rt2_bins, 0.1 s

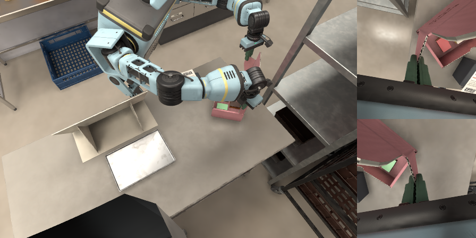R 637 -193 192, 3 9 -100, 86 -51 -2, 2. L 588 108 192, 6 -7 -100, -66 -75 1, 2. Base. Camera 570 -764 1010, -20 43 -88, 93 38 -2

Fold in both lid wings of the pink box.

0 126 130 128 128 128 114 255 126 126 128 128 128 142 255 128 128 128
